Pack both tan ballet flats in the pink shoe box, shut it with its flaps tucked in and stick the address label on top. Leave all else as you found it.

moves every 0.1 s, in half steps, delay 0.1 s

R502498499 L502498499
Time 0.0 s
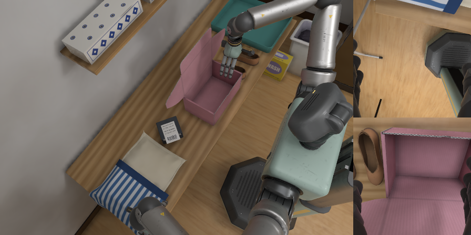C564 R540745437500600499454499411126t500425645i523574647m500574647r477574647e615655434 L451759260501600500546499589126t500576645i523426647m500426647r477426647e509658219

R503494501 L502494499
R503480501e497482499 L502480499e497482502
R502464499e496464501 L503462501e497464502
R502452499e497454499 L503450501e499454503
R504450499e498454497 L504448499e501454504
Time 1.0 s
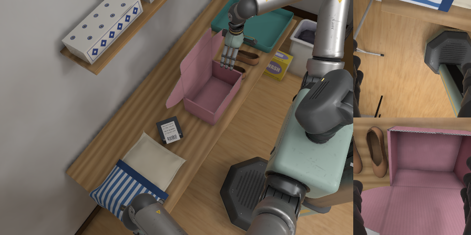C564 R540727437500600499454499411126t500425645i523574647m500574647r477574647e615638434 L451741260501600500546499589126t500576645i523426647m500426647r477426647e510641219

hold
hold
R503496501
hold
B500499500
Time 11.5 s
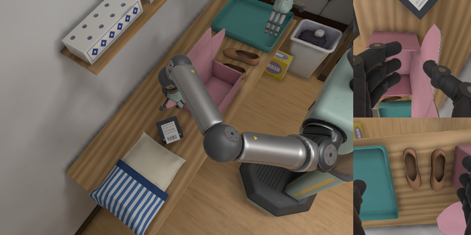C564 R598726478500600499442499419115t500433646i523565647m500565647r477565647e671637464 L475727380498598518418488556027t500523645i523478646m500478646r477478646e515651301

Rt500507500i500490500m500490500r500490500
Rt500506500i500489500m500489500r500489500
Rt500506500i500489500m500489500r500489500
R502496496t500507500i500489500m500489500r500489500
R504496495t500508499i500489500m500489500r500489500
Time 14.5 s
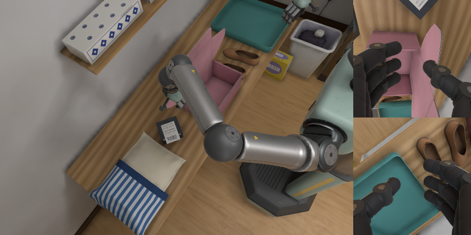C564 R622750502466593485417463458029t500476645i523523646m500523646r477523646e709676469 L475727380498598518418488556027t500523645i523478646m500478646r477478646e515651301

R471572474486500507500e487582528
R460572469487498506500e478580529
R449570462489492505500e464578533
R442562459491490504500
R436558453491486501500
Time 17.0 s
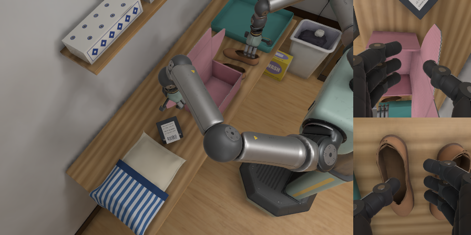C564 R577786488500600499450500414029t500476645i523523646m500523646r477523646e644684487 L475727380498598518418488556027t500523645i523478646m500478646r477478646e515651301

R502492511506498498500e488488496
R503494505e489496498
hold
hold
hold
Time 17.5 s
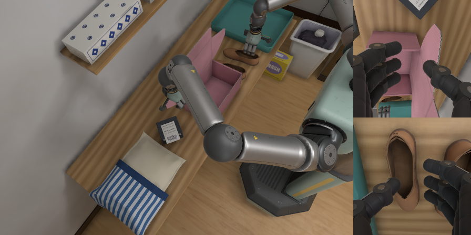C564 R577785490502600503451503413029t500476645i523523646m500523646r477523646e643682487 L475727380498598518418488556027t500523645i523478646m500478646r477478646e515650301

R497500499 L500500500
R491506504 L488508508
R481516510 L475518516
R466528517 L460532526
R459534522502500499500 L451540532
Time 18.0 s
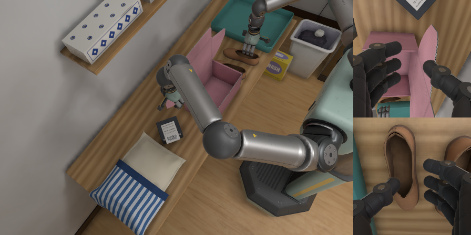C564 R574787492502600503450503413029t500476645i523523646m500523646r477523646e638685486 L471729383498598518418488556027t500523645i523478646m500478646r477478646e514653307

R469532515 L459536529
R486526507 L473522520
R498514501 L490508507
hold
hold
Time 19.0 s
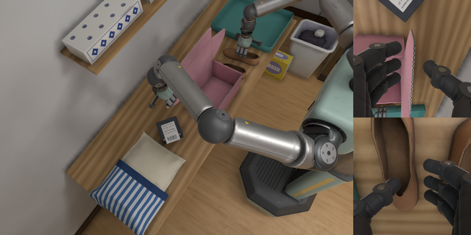C564 R567795495502600503450504413029t500476645i523523646m500523646r477523646e632689485 L462737389498598518418488556027t500523645i523478646m500478646r477478646e512657316

R503550501
R502550499t500502500i500499500m500499500r500499500
R503542501t500505500i500495500m500495500r500495500e483522497
R503528501e485512495 L502498496
R502516499t500505500i500495500m500495500r500495500
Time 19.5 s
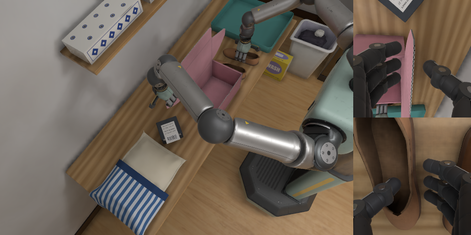C564 R568808496502600503449504414025t500478645i523520646m500520646r477520646e628695485 L462737389498598518418488556027t500523645i523478646m500478646r477478646e512657316

Rt500505500i500495500m500495500r500495500
R501498497t500499500i500495500m500495500r500495500
Rt500499500i500495500m500495500r500495500
Ri500495500m500495500r500495500
Ri500495500m500495500r500495500
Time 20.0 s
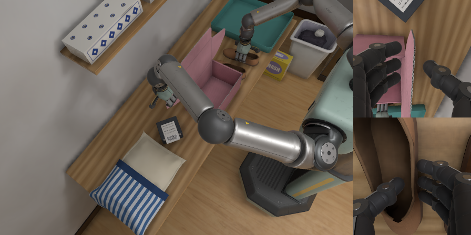C564 R568809496502600503449504414016t500480645i523513647m500514647r477513647e628696485 L462737389498598518418488556027t500523645i523478646m500478646r477478646e512657316

Ri500495500m500499500r500495500
Ri500495500m500501500r500495500
Rt500504499i500499499m500498499r500499499
Rt500511496i500497498m500494498r500497498
Rt500517494i500494497m500491497r500494497
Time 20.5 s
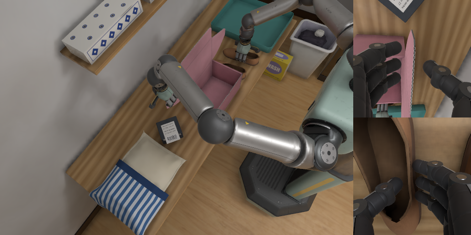C564 R568809496502600503449504414013t500480645i523510647m500511646r477510647e628696485 L462737389498598518418488556027t500523645i523478646m500478646r477478646e512657316

Rt500517493i500493497r500492497
R502492499501502502500i500492497m500492497
R501472497501504502500t500515494r500492497
R501446494500510500500m500491497r500491496
R498414487499524498500
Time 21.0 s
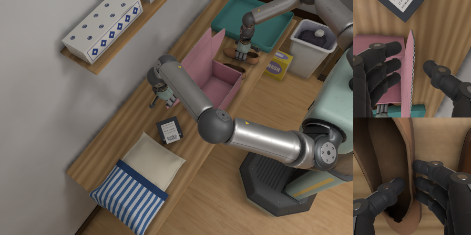C564 R568804495502600503446504416010t500482644i523509646m500510646r477510647e630693485 L462737389498598518418488556027t500523645i523478646m500478646r477478646e512657315

R495392474499538498500
R489386457499546498500e498450494
R483392444501548497500e484444487
R474402431501552497500e469438478
R466412422501554497500e455430467
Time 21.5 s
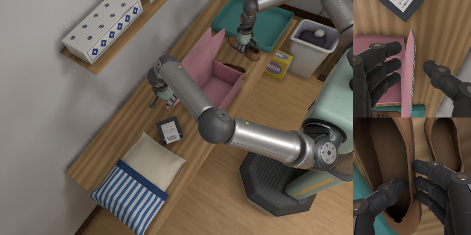C564 R564775483504600501416504446010t500482644i523509646m500510646r477509646e630678483 L462737389498598518418488556027t500523645i523478646m500478646r477478646e512657316

R457424416501556497500e444432458
R451434410502558499500e437438451
R444450407502560499500e432460451
R436460406503560501500e425468444
R430474407503558501500e422486443
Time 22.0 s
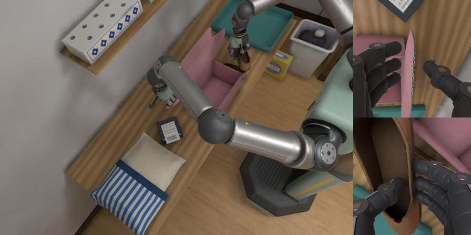C564 R549759458506600500400506498010t500482644i523509646m500510646r477509646e615663470 L462737389498598518418488556027t500523645i523478646m500478646r477478646e512657316

R425482408502556503500e422492439
R423496407502552503500e421502434
R422502410502548503500e418514429
R423512412499544503500e423526431
R429516417501538504500
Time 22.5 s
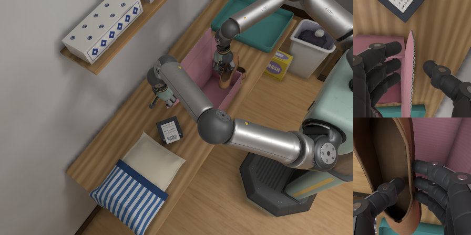C564 R527759433504600499410505544010t500482644i523509646m500510646r477509646e594664453 L462737389498598518418488556027t500523645i523478646m500478646r477478646e512657316

R447516434499530503500
R468510454499518503500
R487504477501508502500
hold
hold
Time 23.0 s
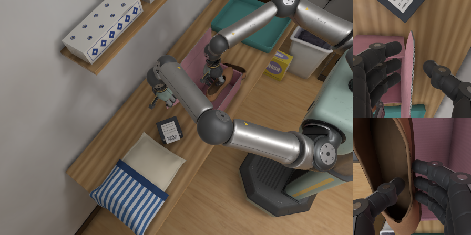C564 R518762422503600499419503558010t500482644i523509646m500510646r477509646e586669444 L462737389498598518418488556027t500523645i523478646m500478646r477478646e512657316

hold
hold
R502498499
R503510498
R506536498497502499500
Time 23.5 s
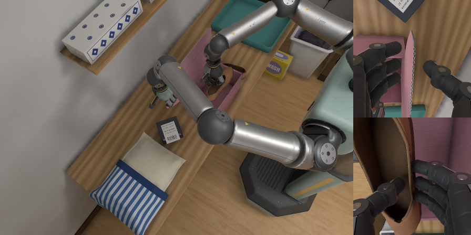C564 R518763422503600499418503558010t500482644i523509646m500510646r477509646e585670444 L462737389498598518418488556027t500523645i523478646m500478646r477478646e512657316

R507560500496502498500
R506580501
R504590499e481554493
R503594498e483568497
R503592501e486578497
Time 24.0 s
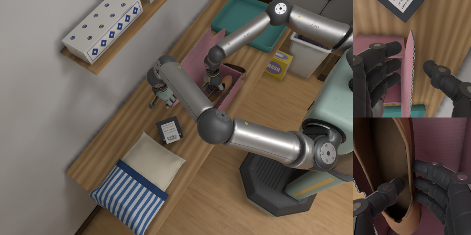C564 R518785422504600497419505558010t500482644i523509646m500510646r477509646e582684445 L462737389498598518418488556027t500523645i523478646m500478646r477478646e512656315

R504596499
R503582501500498500500e488572486
R504562499
R504542499
R503530501m500491496r500492497
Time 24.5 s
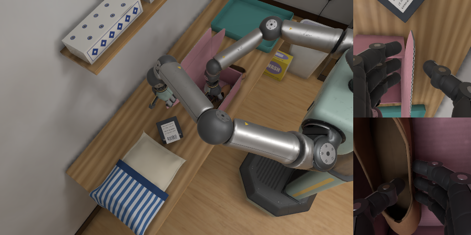C564 R519806422505600497419506558010t500482644i523509646m500510646r477509646e580701443 L462737389498598518418488556027t500523645i523478646m500478646r477478646e512657315

R503518501t500507498i500497499m500495498r500496499
R503508501t500501500i500499500m500500501r500499500
R504502499t500499500i500501500m500501500r500501500
hold
Rt500500499i500502500m500501500r500502500
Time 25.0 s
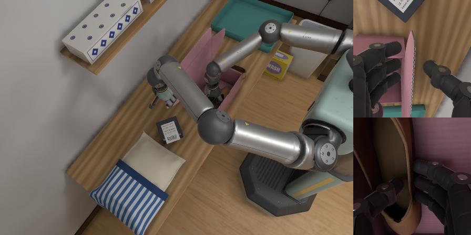C564 R519809422504600497419505558014t500480645i523510646m500511646r477511647e580703442 L462737389498598518418488556027t500523645i523478646m500478646r477478646e512657316

Rt500499500m500502500
Rt500496500i500506500m500506500r500506500
Rt500493500i500510500m500512500r500510500
R503498501m500509500
Rt500494500m500505500
Rr500502500
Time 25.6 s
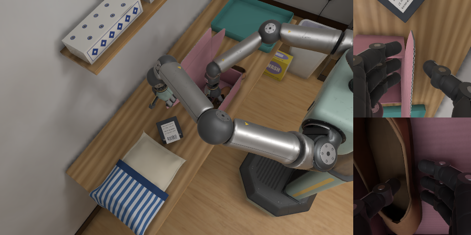C564 R518809422504600497419505558029t500474645i523519646m500521647r477520647e580703442 L462737389498598518418488556027t500523645i523478646m500478646r477478646e512657316

R504484499t500497500
R504460499
R503432501t500501500
R503412501t500503500
R504418502500494500500i500502500m500502500r500502500
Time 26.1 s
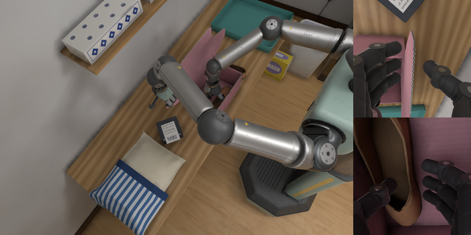C564 R519799422504600497419505558032t500472645i523521646m500521647r477521647e581695445 L462737389498598518418488556027t500523645i523478646m500478646r477478646e512657316

R504446502499480498500t500503500
R504462502499462498500i500502500e495464484
R506462506499446498500
R509460511501436497500
R513460516499432496500
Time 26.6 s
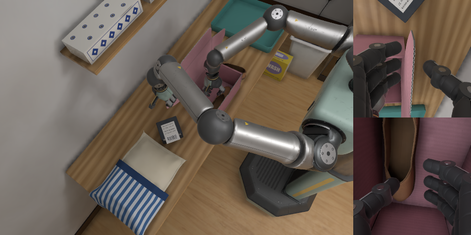C564 R519785423506600498404506528030t500475645i523523646m500523647r477523647e582684444 L462737389498598518418488556027t500523645i523478646m500478646r477478646e512657316

R518462520499432496500
R518464524501432497500
R523464531501430497500e513456501
R526466536501430497500e517452503
R528468539501430497500e522454507
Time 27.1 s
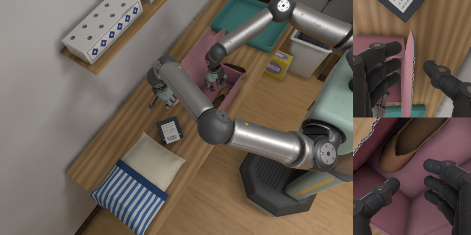C564 R523775429508600503407509463030t500475645i523523646m500523647r477523647e586671445 L462737389498598518418488556027t500523645i523478646m500478646r477478646e512657316

R530472542501432497500e524460511
R532476546501432497500e527464516
R535480549502430499500e530476528
R535486549502432499500e534494540
R533488550502432499500e535498542
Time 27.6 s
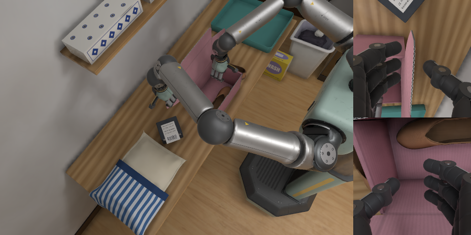C564 R531768442505599509450510414030t500475645i523523646m500523647r477523647e595662453 L462737389498598518418488556027t500523645i523478646m500478646r477478646e512657316

R534492552502430499500e537498542
R537496552503430498500e541502545
R537502552504430499500e546512549
R537504552503430501500e551520553
R534508552503432501500e551520548
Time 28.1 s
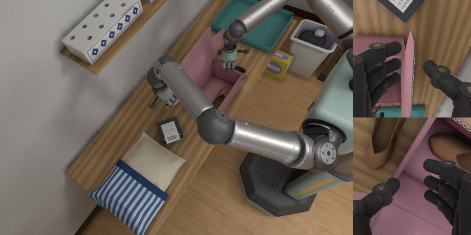C564 R540768457497599513513513402030t500475645i523523646m500523647r477523647e609663466 L462737389498598518418488556027t500523645i523478646m500478646r477478646e512657316

R534512552503432501500e548514540
R533516550503430501500e551522541
R529518548503430501500e550526539
R530524545503430501500e549534538
R526526543501430502500e548534533
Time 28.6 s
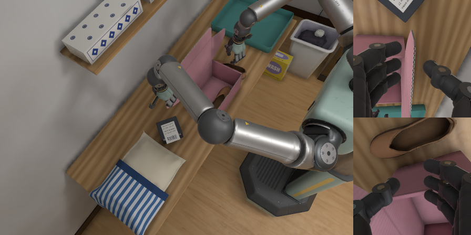C564 R548772471488599510570516431030t500475645i523523646m500523647r477523647e624669478 L462737389498598518418488556027t500523645i523478646m500478646r477478646e512657316

R524530540501432502500e543540529
R521530536501430502500e538538525
R519532533501430502500e530540521
R517536530501430502500e523538516
R513536523501432502500e512538511
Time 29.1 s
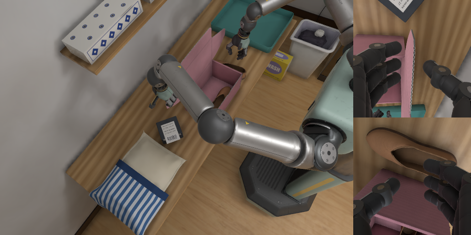C564 R553781482482598501598518489030t500475645i523523646m500523647r477523647e634679485 L462737389498598518418488556027t500523645i523478646m500478646r477478646e512657316

R509534518501430502500e502530506
R508534512501430502500e492530503
R505530508501432502500e489528502
R503530505499430503500e479520497
R502528503498430501500e470522494
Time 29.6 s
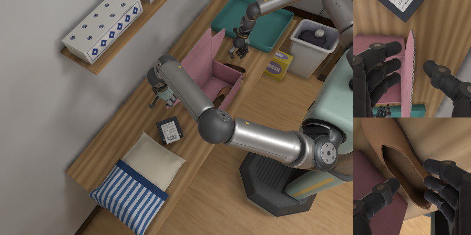C564 R555791486483598490584519550030t500475645i523523646m500523647r477523647e634686486 L462737389498598518418488556027t500523645i523478646m500478646r477478646e512657316

R500522500498438501500e470522494
R499514498498454501500
R501508497500472500500
hold
R501498497501498502500
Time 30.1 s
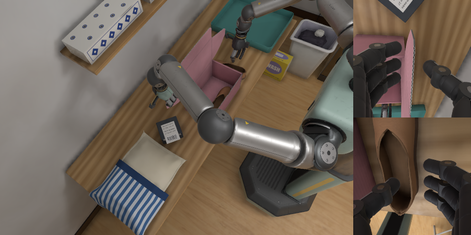C564 R555796486489598483555521581030t500475645i523523646m500523647r477523647e629689484 L462737389498598518418488556027t500523645i523478646m500478646r477478646e512657315

hold
R502498499500500500500
R501508497
R497528492
R495544489
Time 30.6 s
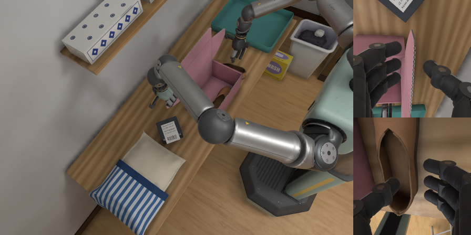C564 R554798486488598483555521581030t500475645i523523646m500523647r477523647e628690484 L462737389498598518418488556027t500523645i523478646m500478646r477478646e512657316

R495550489
R496544491t500503500i500497500m500496500r500496500
R496534491t500504500i500495500m500495500r500495500
R498520494t500504500m500495500r500495500
R501508497t500504500i500495500m500495500r500495500
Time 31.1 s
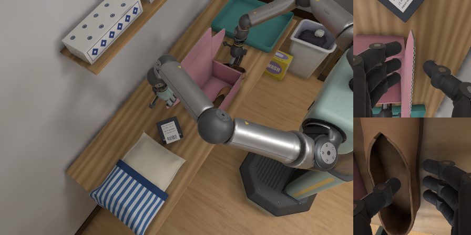C564 R553809483489598483555521581024t500478645i523520647m500519647r477519647e624697483 L462737389498598518418488556027t500523645i523478646m500478646r477478646e512657315

Rt500504500i500495500m500495500r500495500
Rt500504500i500495500m500495500r500495500
Rt500499500i500495500m500495500r500495500
Ri500499500m500495500r500495500
Ri500501500m500500499r500494500
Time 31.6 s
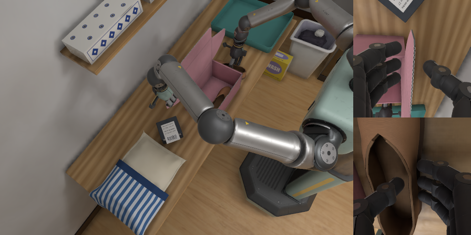C564 R553810483488598483555521581016t500480645i523514647m500514647r477513647e624697483 L462737389498598518418488556027t500523645i523478646m500478646r477478646e512657315

Rr500494500
Rt500501500i500499500m500498500r500499500
Rt500507498i500495499m500495499r500498498
Rt500513496i500493498m500492498r500496497
Rt500515494i500492497m500492497r500493496
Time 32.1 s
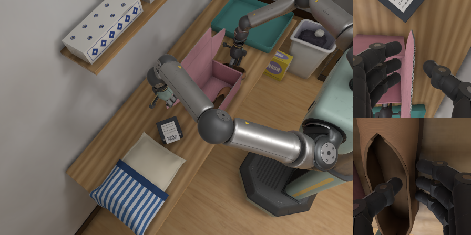C564 R553810483488598483555521581015t500479645i523513647m500511646r477510647e624697483 L462737389498598518418488556027t500523645i523478646m500478646r477478646e512657316

Rr500493497
R502488499t500514495i500493497m500492497r500492497
R502472499500502500500m500491497
R506454498500514500500i500492497
R514440503500534500500t500514495
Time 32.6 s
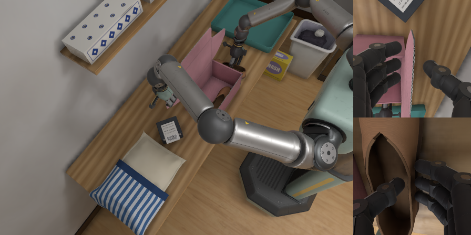C564 R553807483488598483556521580012t500482644i523512646m500511646r477509646e626694484 L462737389498598518418488556027t500523645i523478646m500478646r477478646e512657315

R527424504500548500500 L503498498
R543408508499556498500
R552400502499558498500
R553396494499556498500
R543400481499554498500
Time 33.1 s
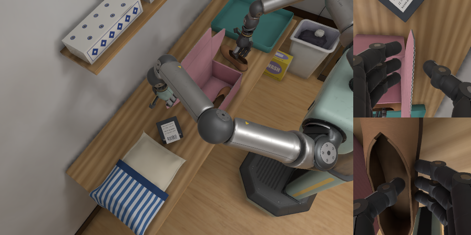C564 R563784485483598490587520544011t500482644i523512646m500511647r477509646e647685488 L462737389498598518418488556027t500523645i523478646m500478646r477478646e512657316

R525412465498550497500e528462496
R502422448499548496500e496466493
R480432437501548497500e467468490
R456444426502548499500e441466486
R438452416503548501500e414452475
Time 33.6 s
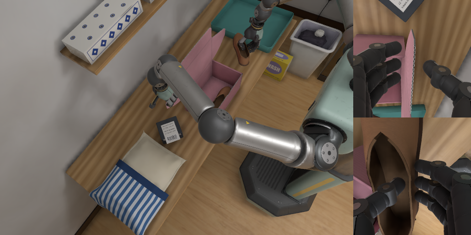C564 R564762473482598498598518499011t500482644i523512646m500511647r477509646e646676486 L462737389498598518418488556027t500523645i523478646m500478646r477478646e512657316

R428466416503546501500e395452464
R418476415501544502500e384456451
R415488417501538502500e385462441
R416496423502534503500e387480438
R415502424502530503500e391496435
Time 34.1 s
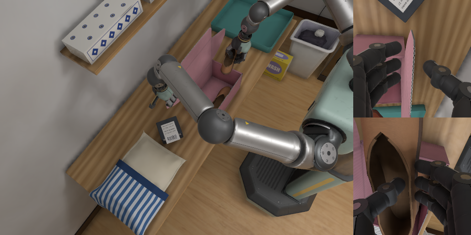C564 R543756450483598507590519462011t500482644i523512646m500511647r477509646e617665473 L462737389498598518418488556027t500523645i523478646m500478646r477478646e512657316

R412508424502526503500e393508429
R415516429501520502500t500513495m500490496e404516427
R418522429501514502500
R430522441502510503500
R451516458
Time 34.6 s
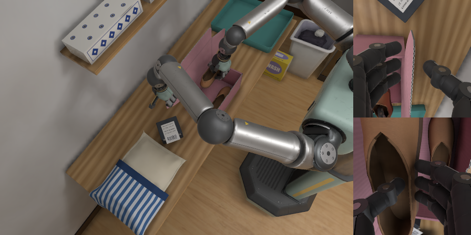C564 R519761430484598512581520444011t500482644i523512646m500511646r477509646e592669452 L462737389498598518418488556027t500523645i523478646m500478646r477478646e512657316

R472510475
hold
hold
hold
hold
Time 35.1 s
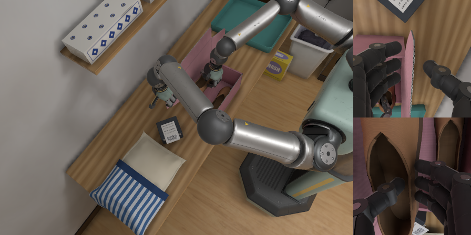C564 R513763426483598513580521443011t500482644i523512646m500511646r477509646e588670448 L462737389498598518418488556027t500523645i523478646m500478646r477478646e512657316

hold
hold
hold
hold
R494518509
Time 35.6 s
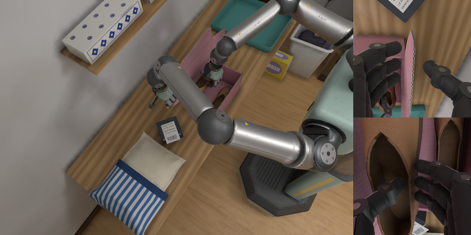C564 R513763426483598513580521443011t500482644i523512646m500511646r477509646e588670449 L462737389498598518418488556027t500523645i523478646m500478646r477478646e512657316

R484544515
R484568513
R493584507
R499592503
R506594501
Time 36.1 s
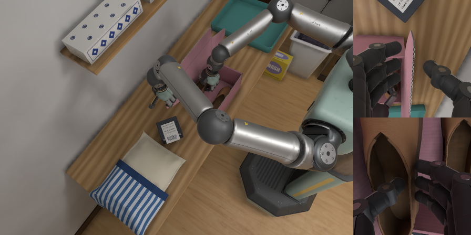C564 R509783428484598512580521443011t500482644i523512646m500511646r477509646e584683447 L462737389498598518418488556027t500523645i523478646m500478646r477478646e512657316

R506592501
R504590499e487558487
R504576499e488548486
R502556499e490538485
R502536499
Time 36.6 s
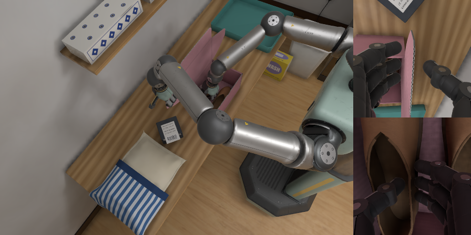C564 R509805428483598513580521443011t500482644i523512646m500511646r477509646e581697445 L462737389498598518418488556027t500523645i523478646m500478646r477478646e512657316

R504526499t500509497i500494498m500492497r500495499
R503514501t500503499i500498499m500497499r500498499
R503504501t500499500i500501500m500501500r500501500
hold
Ri500501500m500501500r500501500
